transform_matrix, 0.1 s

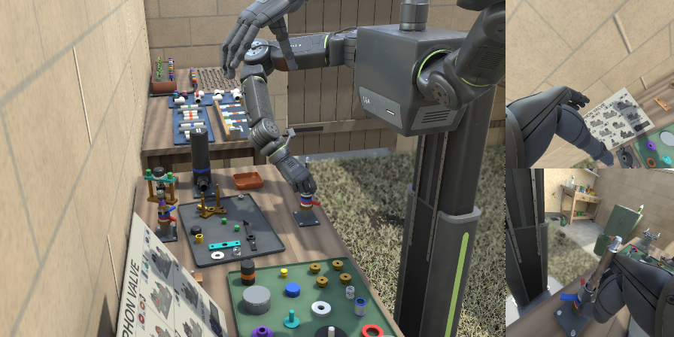R 286 -68 940, -37 -9 -92, -27 96 2, 8, tips 14 24 90, 15 52 92, 6 38 53, -9 36 47, -18 35 43. L 542 340 1383, 0 0 -100, -100 0 0, 81, tips 13 10 103, 18 -89 104, 3 -90 105, -11 -90 102, -24 -88 86. Base. Camera 745 993 1522, -25 -88 -40, -96 28 -3
right matrix: -0.889 -0.266 -0.372 0.286 -0.252 0.964 -0.087 -0.068 0.381 0.016 -0.924 0.940; gripper: 0.008; thumb: 0.014 0.024 0.090; index: 0.015 0.052 0.092; middle: 0.006 0.038 0.053; ring: -0.009 0.036 0.047; little: -0.018 0.035 0.043
left matrix: 0.000 -1.000 -0.003 0.542 -1.000 0.000 0.000 0.340 0.000 0.003 -1.000 1.383; gripper: 0.081; thumb: 0.013 0.010 0.103; index: 0.018 -0.089 0.104; middle: 0.003 -0.090 0.105; ring: -0.011 -0.090 0.102; little: -0.024 -0.088 0.086
base: 0.000 0.000 0.000

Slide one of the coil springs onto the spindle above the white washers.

right gripper: 0.011; thumb: 0.015 0.022 0.090; index: 0.015 0.053 0.092
left matrix: 0.000 -1.000 -0.003 0.542 -1.000 0.000 -0.001 0.340 0.001 0.003 -1.000 1.383
